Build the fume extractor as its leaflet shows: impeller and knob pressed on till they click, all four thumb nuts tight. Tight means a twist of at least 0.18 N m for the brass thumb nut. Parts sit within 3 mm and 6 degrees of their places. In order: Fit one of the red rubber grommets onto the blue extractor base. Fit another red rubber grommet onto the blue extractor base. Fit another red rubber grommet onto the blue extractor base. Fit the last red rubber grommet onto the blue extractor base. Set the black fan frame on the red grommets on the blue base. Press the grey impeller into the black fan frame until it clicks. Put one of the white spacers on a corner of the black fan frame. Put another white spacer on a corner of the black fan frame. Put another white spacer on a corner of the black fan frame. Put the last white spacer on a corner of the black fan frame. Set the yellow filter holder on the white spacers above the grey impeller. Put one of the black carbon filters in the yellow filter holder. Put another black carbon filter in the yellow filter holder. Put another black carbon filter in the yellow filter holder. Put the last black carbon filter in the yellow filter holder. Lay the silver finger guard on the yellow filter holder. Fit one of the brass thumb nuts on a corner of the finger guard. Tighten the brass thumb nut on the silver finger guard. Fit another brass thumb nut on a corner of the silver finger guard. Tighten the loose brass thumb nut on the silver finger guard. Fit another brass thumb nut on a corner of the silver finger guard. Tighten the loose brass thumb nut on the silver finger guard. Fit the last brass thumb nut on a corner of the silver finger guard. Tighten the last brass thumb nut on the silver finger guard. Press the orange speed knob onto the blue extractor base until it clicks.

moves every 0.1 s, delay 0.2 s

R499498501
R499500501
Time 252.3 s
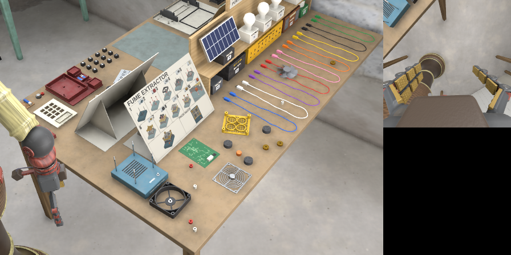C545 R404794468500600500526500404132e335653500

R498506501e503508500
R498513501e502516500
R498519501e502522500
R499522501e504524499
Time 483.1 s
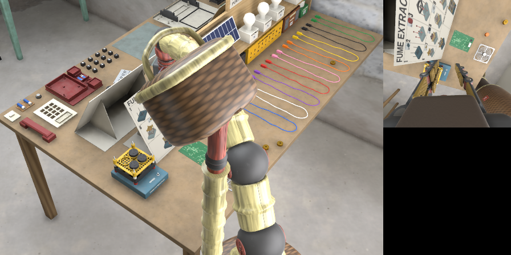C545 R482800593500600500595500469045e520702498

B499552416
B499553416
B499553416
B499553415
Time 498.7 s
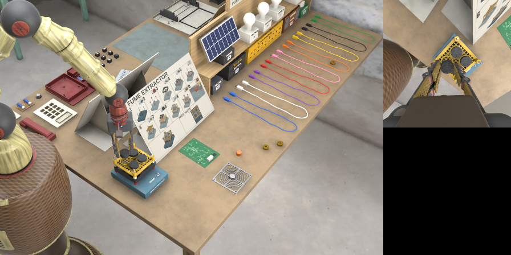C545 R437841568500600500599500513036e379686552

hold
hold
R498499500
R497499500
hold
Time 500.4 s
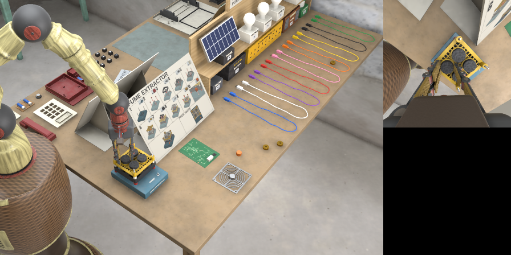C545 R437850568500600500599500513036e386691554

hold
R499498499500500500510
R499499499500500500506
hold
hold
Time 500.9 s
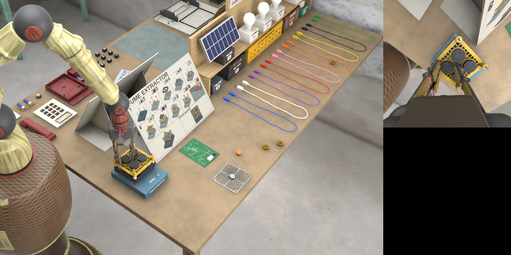C545 R437851568500600500599500513036e386692554

hold
R498498499
hold
hold
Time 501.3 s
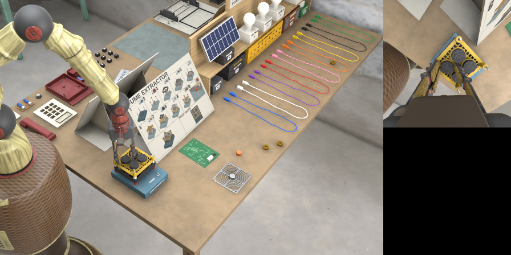C545 R437851568500600500599500513042e386692554

hold
R499489500
R500478500500500500495
R504467499
R509465498
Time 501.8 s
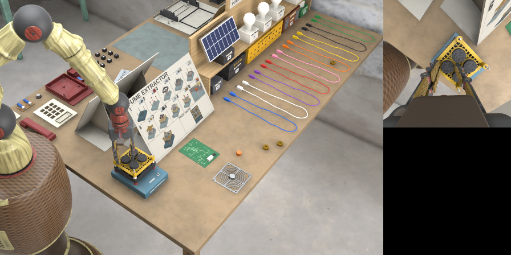C545 R437850568499600500599501513042e385691554

R525473499
R540487499
R551497498
R554502498
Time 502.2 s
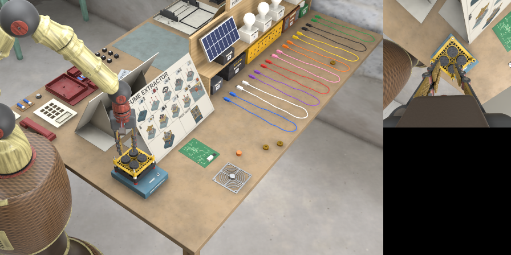C545 R440837568500600500599500513037e380686552

R553502497
R552502497
R552503498
R552506498
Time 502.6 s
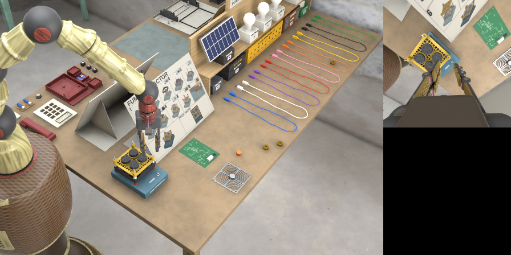C545 R466837568498600500599502513037e395693553

R552508498
R552510498
R551511498
R551512497
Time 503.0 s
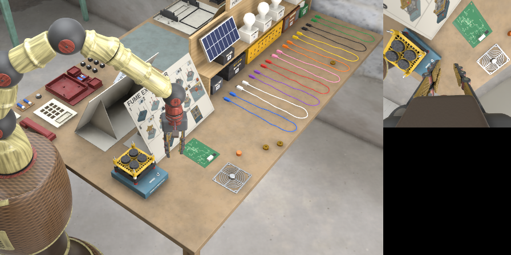C545 R489840567498600500599502513037e411703553

R551512497
R551512498
R551511498
R551512498
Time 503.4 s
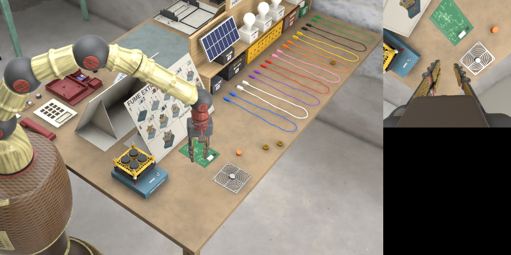C545 R512846567498600500599502513037e426719553

R548511498
R542511498
R529513499
R515515499
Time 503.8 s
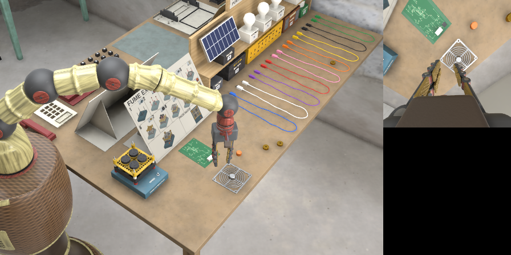C545 R532851566498600500599502513037e440740553

R505509499
hold
R499497500
hold
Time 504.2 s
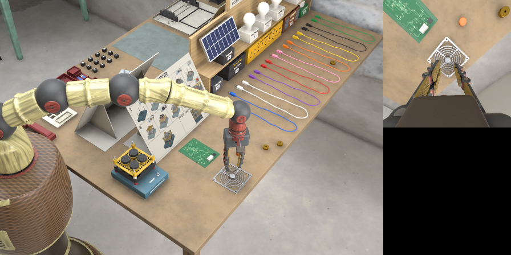C545 R543857566498600500599502513037e445753553

R499500500
R499505500
R498512500
R498520501
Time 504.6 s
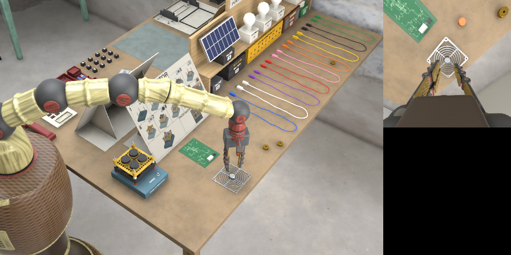C545 R544857566499600500599501513037e445753553

R498525501500500499500
R498524500
R498519500
R498512499
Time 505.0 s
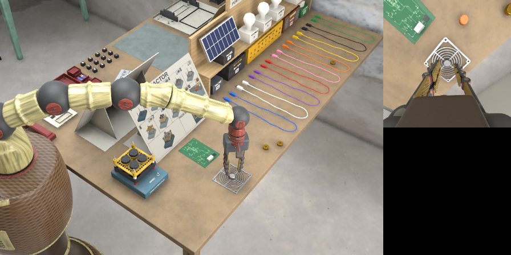C545 R544866567499600500599501513037e446759554

R498508499
hold
R498499500
hold
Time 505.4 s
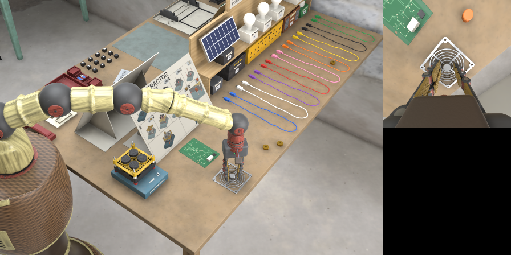C545 R544873567500600500599500513037e447764554

hold
R498498499
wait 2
R497497499
hold
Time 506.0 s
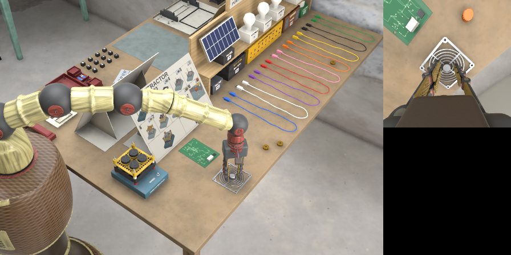C545 R544874567500600500599500513037e447764554

hold
hold
R499498499500500500474
hold
hold
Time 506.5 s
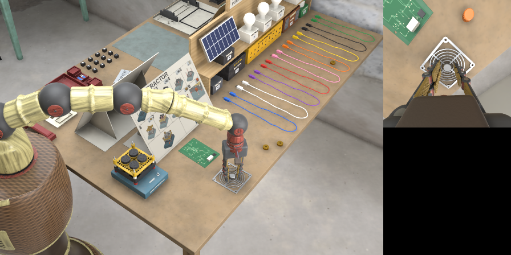C545 R543873567500600500599500513037e447763554

hold
hold
hold
hold
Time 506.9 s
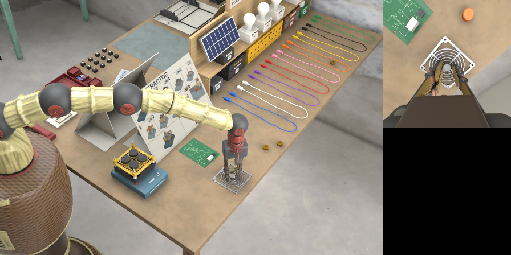C545 R544874567500600500599500513024e447764554

hold
hold
hold
R496489500
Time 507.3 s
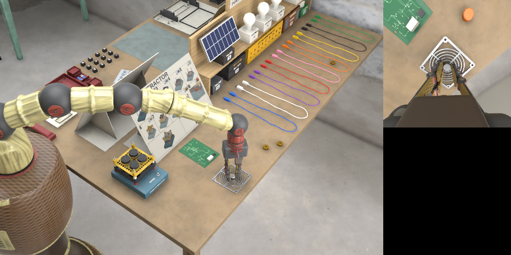C545 R544874567500600500599500513022e447764554

R493479500
R485468501
R473465501
R463466502500501500500
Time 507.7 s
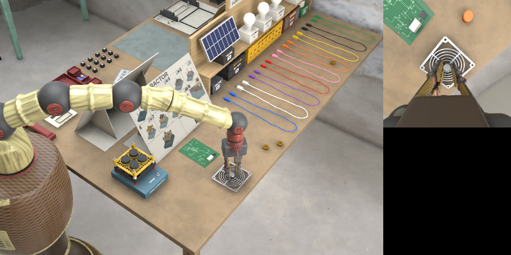C545 R543870567500600500599500513022e446759554

R455470503
R453472504
R453472504
R453473503
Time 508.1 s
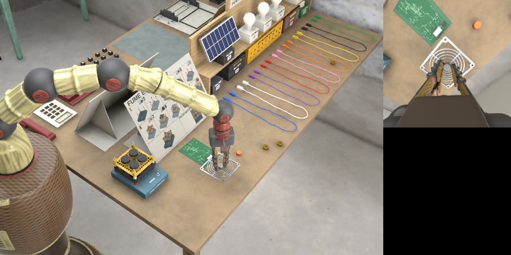C545 R528857568502600500599498512022e436735554

R452473503
R452473504
R452474504
R452475503
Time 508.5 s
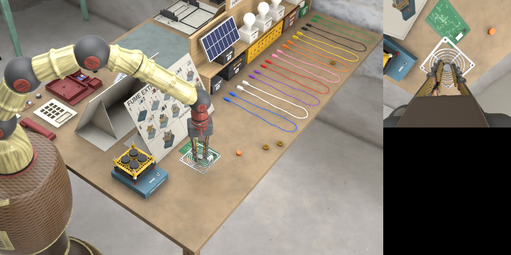C545 R508846569501600500599499512022e422715555

R452476504
R451477504
R450478504
R450478504501501501500
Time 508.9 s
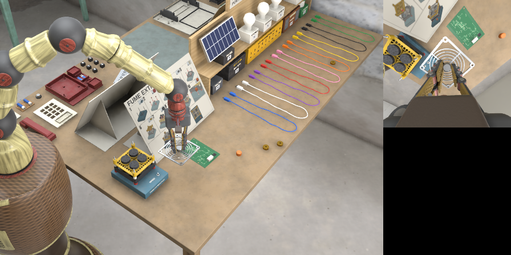C545 R488836571502600500599498512022e406700554

R450479504
R450481503
R451483504
R455491504
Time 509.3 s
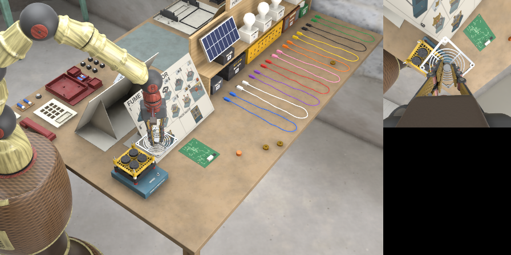C545 R466827573502600501599498511022e389688553

R462501503
R476516502500500502500
R489526500
R496526500
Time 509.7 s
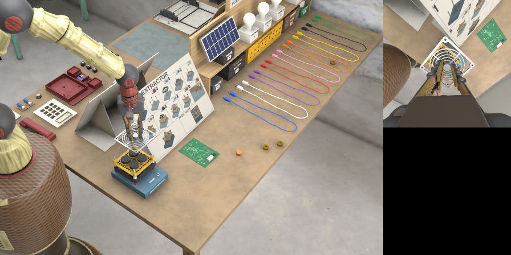C545 R447824574501600500599499511022e374682552

R499518500
R498507499
hold
R498497499
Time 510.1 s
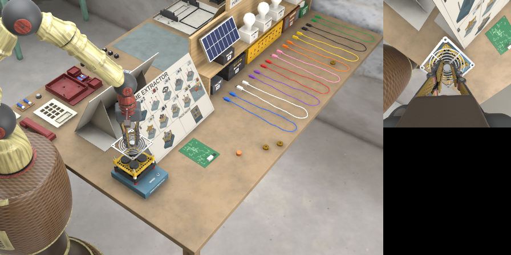C545 R445834575499600500599501511022e380686554

hold
hold
hold
hold
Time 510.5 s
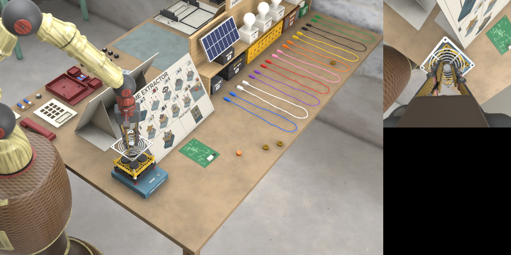C545 R444835574500600500599500511022e380686554

hold
R499498500
hold
hold
hold
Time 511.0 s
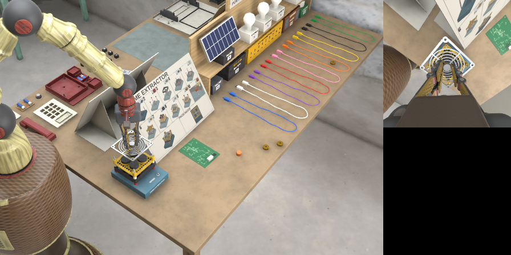C545 R444835575500600500599500511022e380686554

R500503493
R500508488
R500511487
R500511489
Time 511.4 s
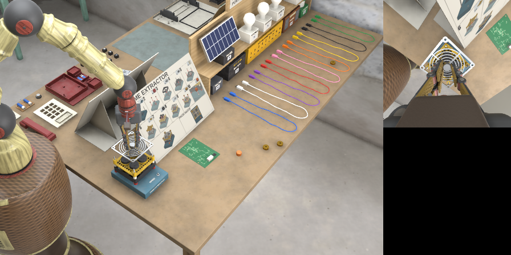C545 R445837573500600500599500511022e381687554

R499510493
R498508497
R499506499
R499504499
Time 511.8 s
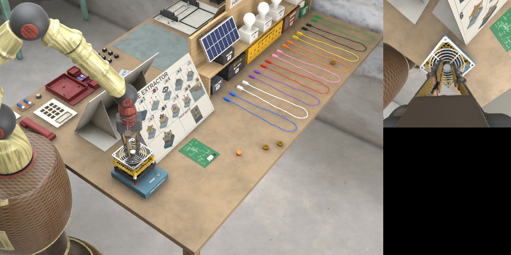C545 R445842569500600501599500511022e384689553

R499502499
hold
hold
hold
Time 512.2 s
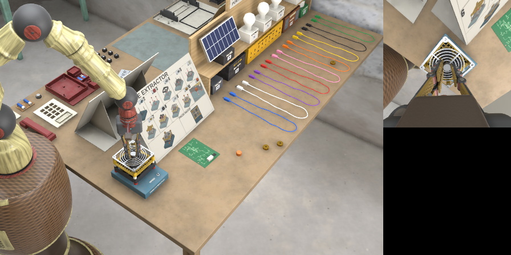C545 R445844569500600500599500511022e386690553

R499501500
R499504500
R499505499
R499503499
hold
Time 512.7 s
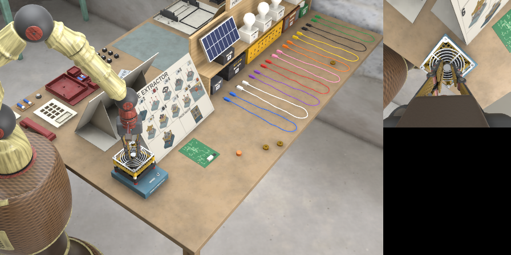C545 R445846569500600500599500511022e387691554

hold
R498499499500500500514
hold
hold
hold
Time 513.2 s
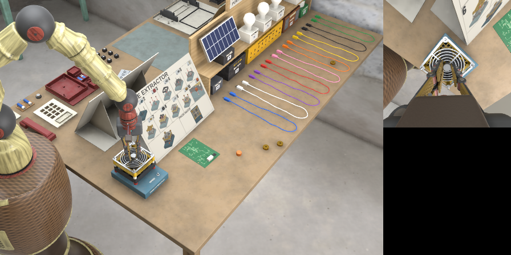C545 R445847569500600500599500511022e388692554

hold
R499498500
hold
hold
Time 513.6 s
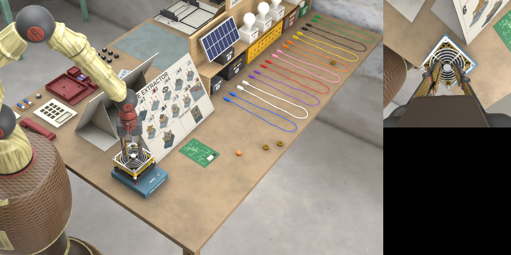C545 R445847569500600500599500511036e388692554

hold
R499492499
R499484499
R499475499
R498469499
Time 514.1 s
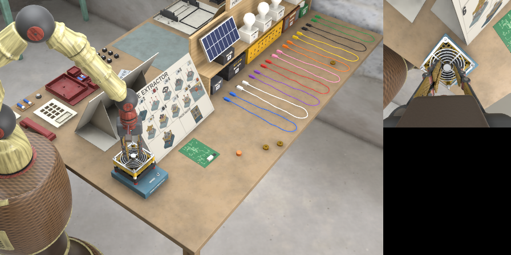C545 R445846569500600500599500511036e387691554

R499466500
R499467500
R499474499
R499481499
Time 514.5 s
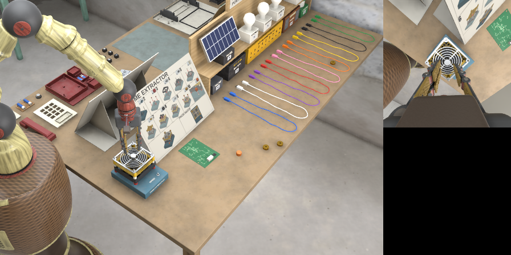C545 R445834569500600500599500511036e379685552

R499490499
hold
hold
R499498500
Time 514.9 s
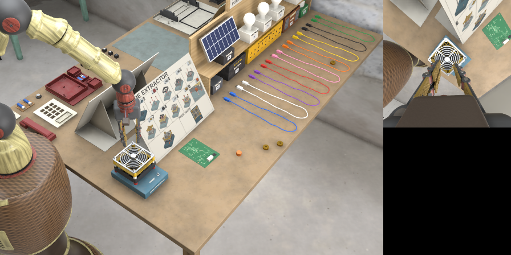C545 R445826569500600500599500511036e374682550

B500501499
B503503490
B507507473
B511511456
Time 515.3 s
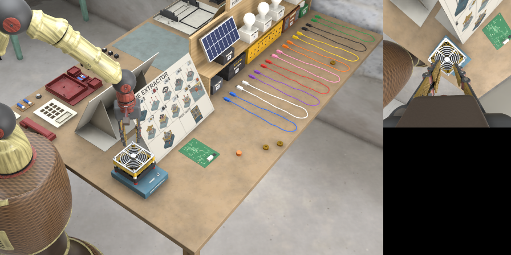C545 R445826569500600500599500511036e374682550

B514514445
B515515441
B513514444
B511512455
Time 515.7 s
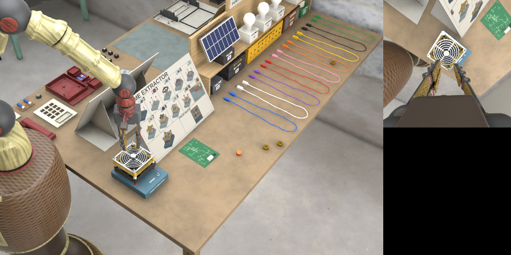C545 R446826562500600500600500500036e373682551

B507507472
hold
hold
hold
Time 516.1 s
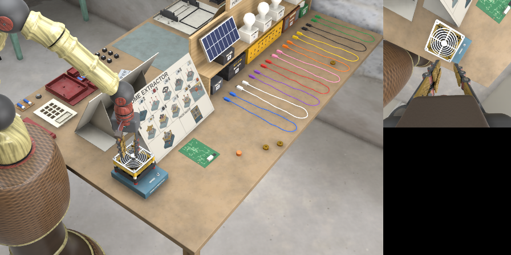C545 R445826553500600500599500486036e372682552

hold
hold
R498491507500499500503
R499483514500497500503
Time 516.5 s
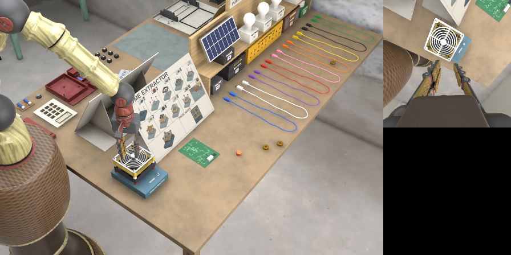C545 R446826552500600500599500486036e372682552

R499474523500496500500
R499468530500495500503
R499463535500493500500
R500461538500493500500
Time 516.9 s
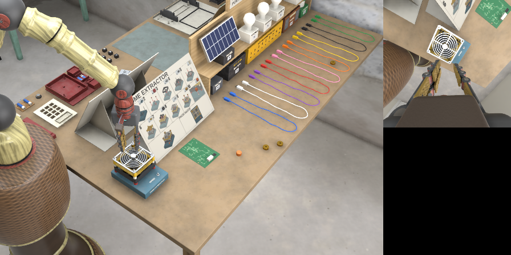C545 R446820558500600500599500490038e368680554

R500462540501493500500
R501465542501492500500
R501470545501492500500
R501475549501492501500
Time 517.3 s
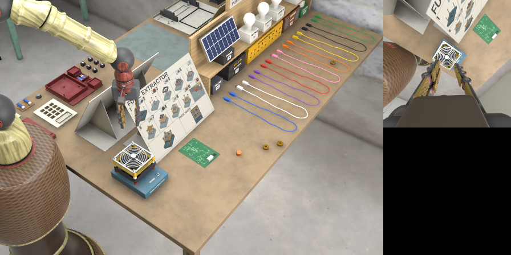C545 R446804575500600499600500500039e360676557

R502481551501492501500
R503487553501492500500
R503492554501492500500
R503496554501493500500
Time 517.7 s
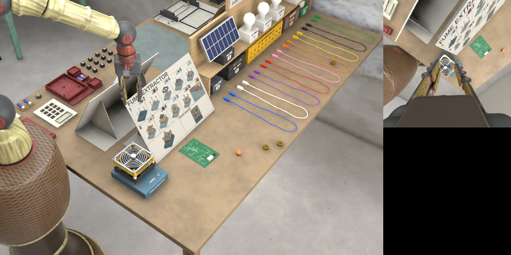C545 R446794593500600499599500510039e360675562

R503499554501493500500
R503499554501492500500
R503499554501492500500
R504499554501493500500
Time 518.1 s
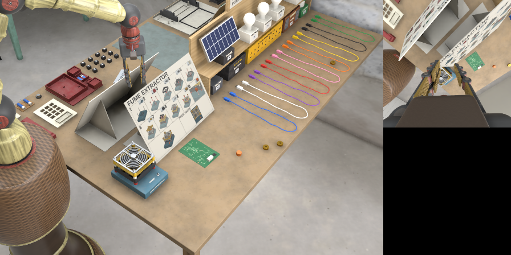C545 R448792619500600499597500523039e366678571

R504500554501493500500
R504500554501493500500
R503500554502492500500
R503500554502492500500
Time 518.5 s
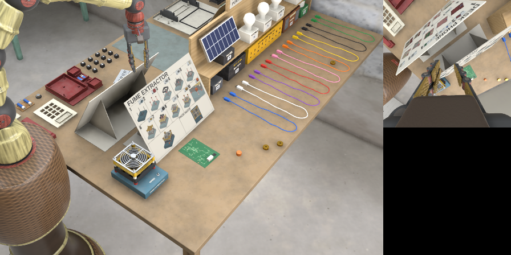C545 R450792643500600498594501533039e374683583

R503499554501493499500
R504499554501493499500
R504500554501492500500
R505503553501492500500
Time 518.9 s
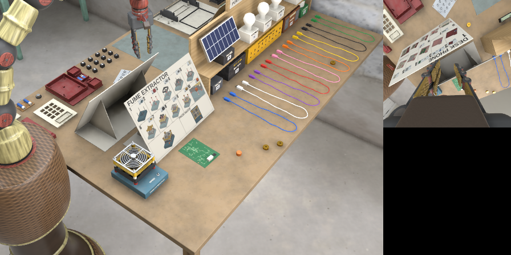C545 R451792667500600499590501544039e380690597

R507509551501493500500
R510516548501493500500
R514525543502493499500
R516532538502493499500
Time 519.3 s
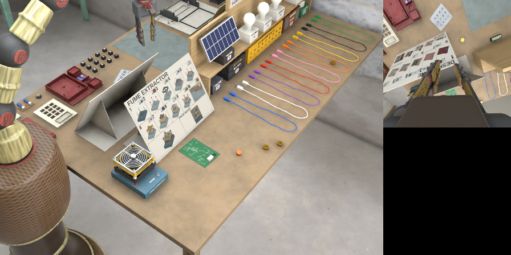C545 R453794690500600498584501554039e387702612

R517538532501493500500
R517542527501494500500
R516545521501495499500
R512544516502496499500
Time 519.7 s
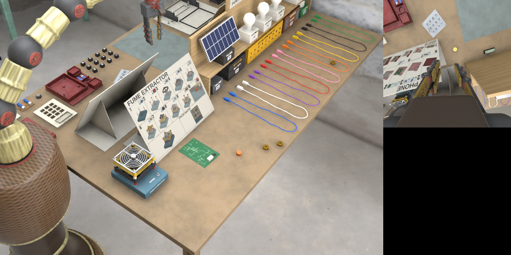C545 R459805706500600499579501561039e395722627

R508544509
R505543503
R503544499
R502544498
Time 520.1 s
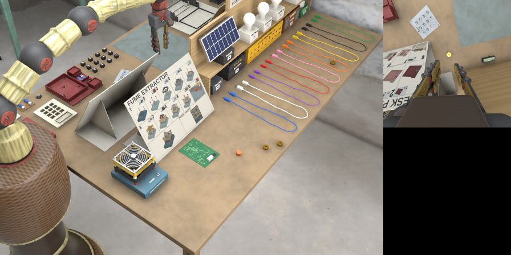C545 R465826716500600499575501567039e401741634

R501543498
R501541498
R501533498
R500524498
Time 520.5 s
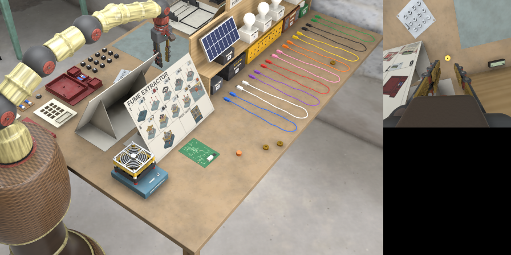C545 R466843717500600500575500567039e403751636

R499511498
hold
hold
hold
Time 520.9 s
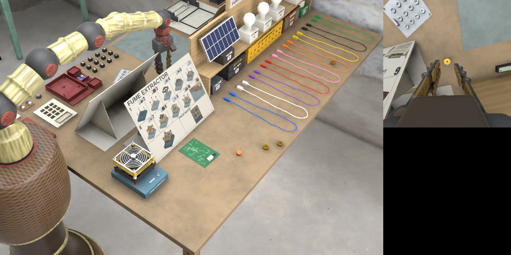C545 R467858717500600500575500567039e404758637

R499499498
hold
hold
R500498496
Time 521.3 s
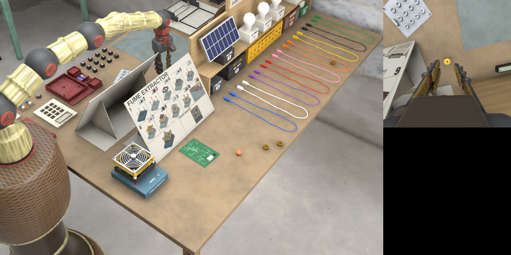C545 R467857717500600500575500567039e404758637

hold
hold
hold
R499505498
